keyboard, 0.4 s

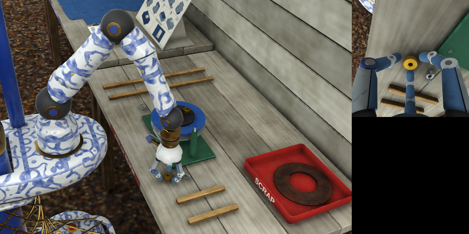R 34 1041 1027, 0 100 0, 93 0 37, 41, tips 0 -29 146, 25 14 146, -25 14 146. Base. Camera 1063, 4 61 79, 100 -6 0

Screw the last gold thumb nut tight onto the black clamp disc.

> x13 thumb 0 6 0 index -5 -3 0 middle 5 -3 0
